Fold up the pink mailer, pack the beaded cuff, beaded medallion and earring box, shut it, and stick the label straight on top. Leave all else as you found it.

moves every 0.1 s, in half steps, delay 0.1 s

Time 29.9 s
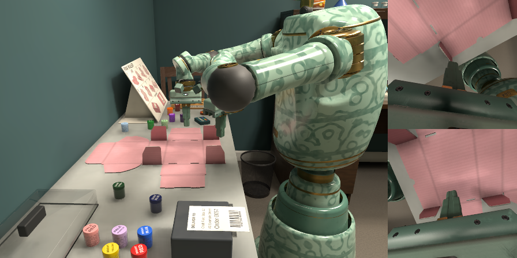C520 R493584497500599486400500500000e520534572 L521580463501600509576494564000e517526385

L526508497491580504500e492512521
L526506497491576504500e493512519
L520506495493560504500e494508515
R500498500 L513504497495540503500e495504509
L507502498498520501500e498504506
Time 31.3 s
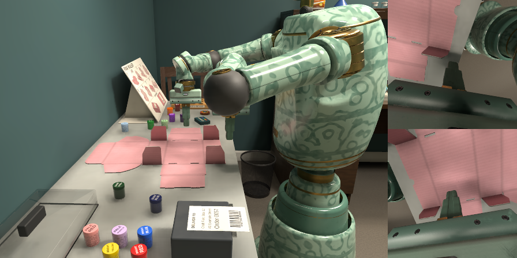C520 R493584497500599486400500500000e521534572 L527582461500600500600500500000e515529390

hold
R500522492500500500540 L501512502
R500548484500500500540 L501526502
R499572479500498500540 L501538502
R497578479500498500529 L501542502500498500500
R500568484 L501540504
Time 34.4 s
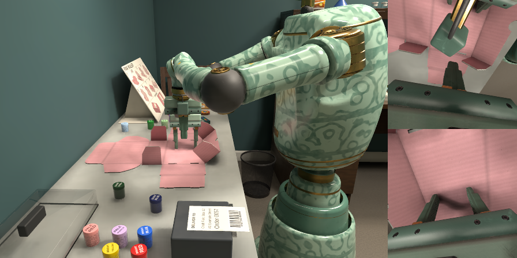C520 R492604492499599486400499500060e523547565 L488580462501600500600499500000e513529395

L364506499499500502500
L370516498
L403540499
L440562500
L471564499
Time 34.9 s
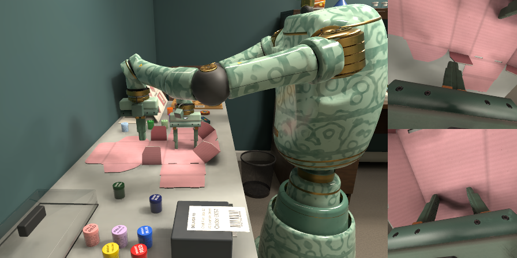C520 R492604492499599486400499500060e523547565 L456584462502600500600498500000e509531414

L492550500
L504530499
L510510501
L515494500
L518484501
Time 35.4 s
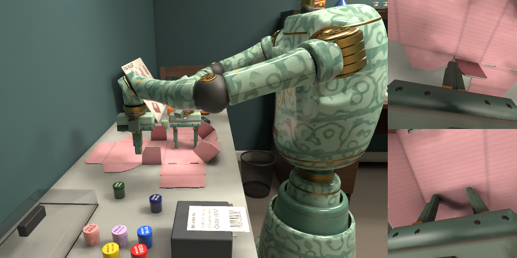C520 R492604492499599486400499500060e523547565 L454594462500600500600500500000e510536416

L525478500
L531478500
L537478502500500500500
L543482501499500504500
L548486500500500515500
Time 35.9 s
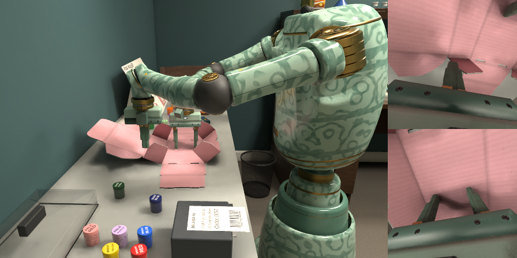C520 R492604492499599486400499500060e523547565 L461588462499600500600501500000e511535409

L548492500502500525500
L548498500500500531500
L549504503500502531500
L545510502500502529500
L541516501501500527500
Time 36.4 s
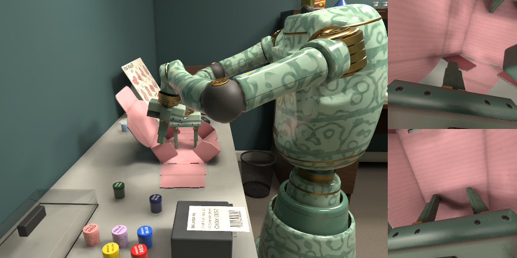C520 R492604492499599486400499500060e523547565 L473585462474597500597526500000e515536396

L535526501501500521500
R502520501 L529532501501500513500
R501502502 L516528500
R501478502 L502522499
R501434504
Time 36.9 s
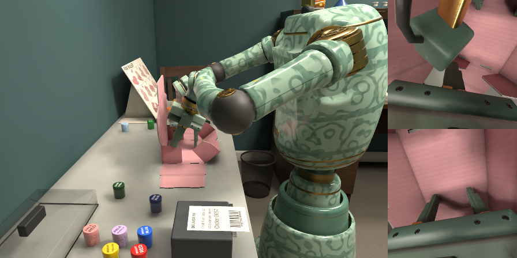C520 R492604492499599486400499499060e523546565 L482588462457590500590543501000e518540391

R502400509
R515402523504500499500
R528422543509500498500
R546450568513500499500e510456555
R558472584517500498500e520464563
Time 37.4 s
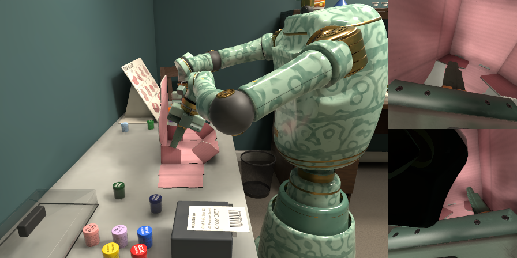C520 R496583497499599489400499500060e520533572 L482588462458591500591542501000e518540391

R553484574515500498500e521472553
R536490551513500497500
R518496526
hold
hold
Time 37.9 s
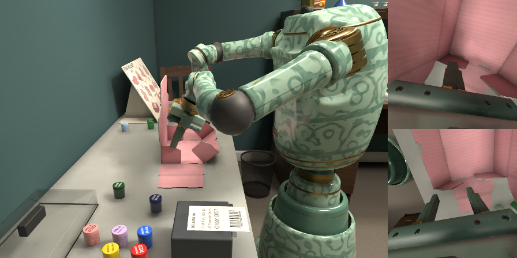C520 R506579513499600500400499500060e524526583 L482588462458591500591542501000e518540391

hold
hold
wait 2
R496502499
hold
hold
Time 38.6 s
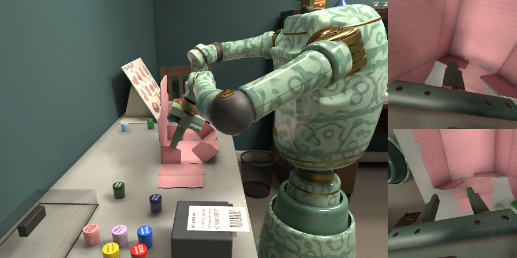C520 R506579513500600500400500500060e524526583 L482588462458591500591542501000e518540391

R500500500
R498502499500500500515
R494518498
R491536494500502500500
R493542494
R494538498
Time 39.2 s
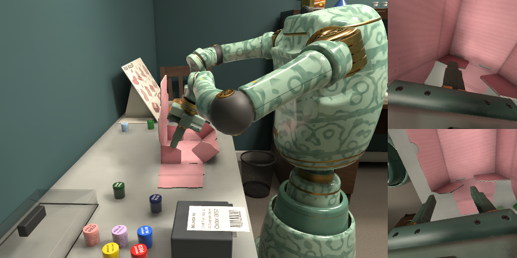C520 R505584512500600500400500501075e524529582 L482588462458591500591542501000e518540391

R484518500
R471500500
R465494501
R467498501
R469502500
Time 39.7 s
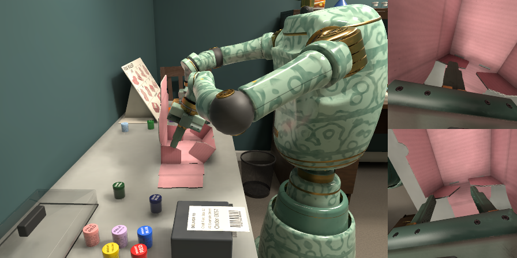C520 R499586512500600500400500501075e524531581 L482588462458591500591542501000e518540391

R469506500
R469510500
R471512500
R475514502
R479514501
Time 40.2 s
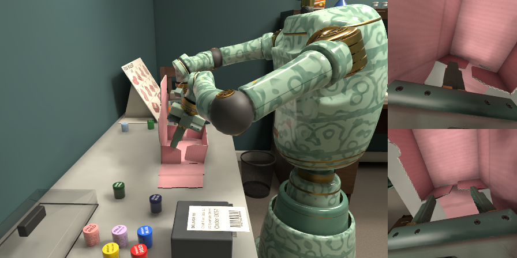C520 R492587512501600500400501501075e523532578 L482588462458591500591542501000e518540391

R487514501 L500510500
R496512501 L500506500500500500500
hold
R500512500 L500506500
hold
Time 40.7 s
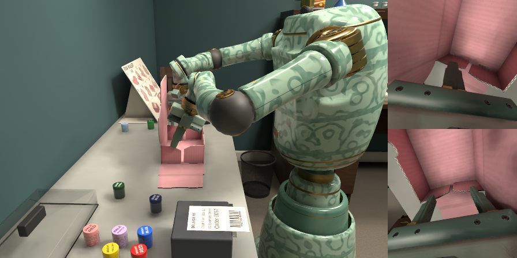C520 R490588512500600500400500501074e522533577 L482588462457590500590543501000e518540391

hold
R500512500500500500488 L508488500501500498534
R498512501 L516472500502494499500
L520466501512476501500
L524472502526454505500
L525482500535436507500
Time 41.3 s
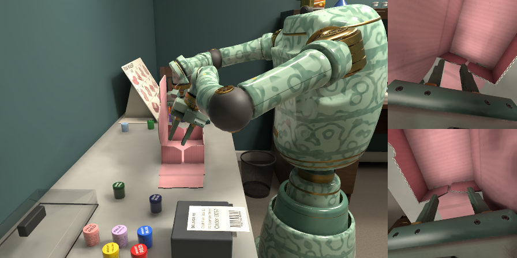C520 R489589512500600500400500501063e522533577 L485584462457590501590543509034e518538390

L521492499542424507500
L521498499545420508500
L521498499545418508500
L518502501545418508500
L515510500545420508500
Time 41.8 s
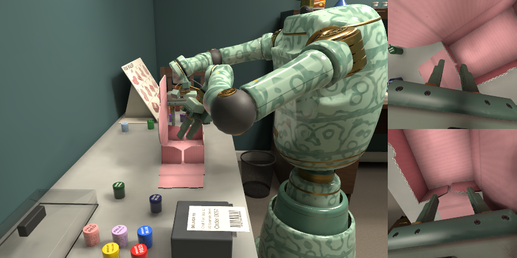C520 R489589512500600500400500501062e522533577 L491581462449586502556532576034e519539389

L504528499544428508500
L494542498540440506500
L482548499526464505500
L471548500510486503500
L467548501
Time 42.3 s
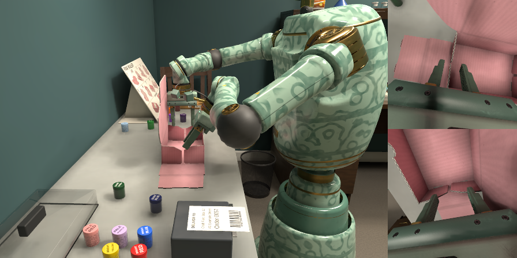C520 R489589512500600500400500501062e522533577 L491589462443582501502501600034e523548389

L467548499
L473540501
L481528501
L489514501
hold
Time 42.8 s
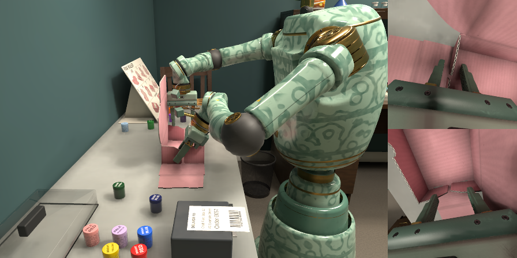C520 R489589512500600500400500501062e522533577 L483600462443582500501500600034e525552390

hold
hold
L500500500500500500466
hold
hold
